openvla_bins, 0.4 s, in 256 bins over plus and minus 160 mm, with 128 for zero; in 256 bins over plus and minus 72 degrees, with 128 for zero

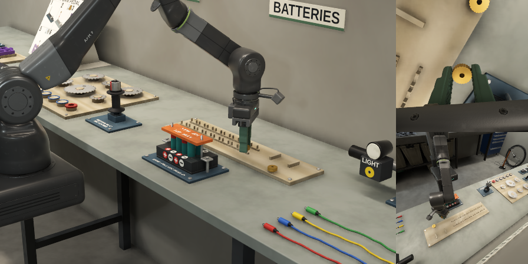R 126 37 1770, 0 94 33, -30 31 -90, 25. Camera 693, 1 -94 -34

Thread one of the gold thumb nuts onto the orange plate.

56 90 142 129 93 116 23
